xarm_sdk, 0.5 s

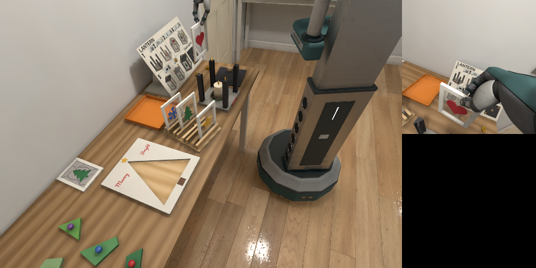R 60 634 1170, -33 21 -92, 49 87 2, 3, tips 15 37 124, 21 55 125, 3 55 125. Base. Camera -969 574 1567, 67 8 -74, 2 -100 -9
arm.set_servo_cartesian([59.9, 633.6, 1170.2, 178.8, -23.0, 150.8])
arm.set_gripper_position(25)
arm.move_thumb(15.1, 36.9, 124.2)
arm.move_index(21.0, 54.9, 124.8)
arm.move_middle(3.4, 54.7, 125.3)
base.move(0.0, 0.0, 0.0)

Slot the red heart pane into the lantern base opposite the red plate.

arm.set_servo_cartesian([8.2, 616.1, 1161.8, 179.0, -23.1, 155.2])
arm.set_gripper_position(0)
arm.move_thumb(16.4, 52.9, 118.5)
arm.move_index(20.3, 45.9, 121.2)
arm.move_middle(4.0, 48.9, 122.6)
